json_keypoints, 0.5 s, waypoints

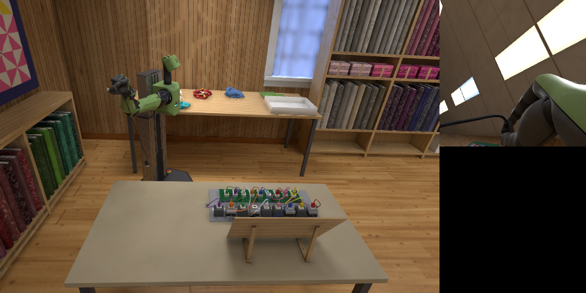R 269 -887 1439, 7 -100 -5, 46 -1 89, 6, tips 15 31 124, 16 59 125, 7 45 63, -10 42 56. Base. Camera 1069 -1842 1801, -26 84 -47, 95 32 6
{"arm": {"points": [260.4, -767.4, 1444.6, 262.6, -886.8, 1427.7, 274.5, -887.1, 1450.6], "thumb": [15.2, 31.0, 123.9], "index": [16.1, 58.8, 125.4], "middle": [6.7, 44.9, 63.4], "ring": [-10.1, 42.5, 56.2]}, "base": [0.0, 0.0, 0.000]}

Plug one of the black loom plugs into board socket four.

{"arm": {"points": [243.5, -757.1, 1462.9, 250.1, -877.2, 1457.7, 258.9, -875.9, 1475.5], "thumb": [16.0, 43.1, 120.6], "index": [17.5, 47.2, 121.2], "middle": [6.7, 44.9, 63.3], "ring": [-10.1, 42.5, 56.1]}, "base": [-0.2, 0.0, 0.000]}
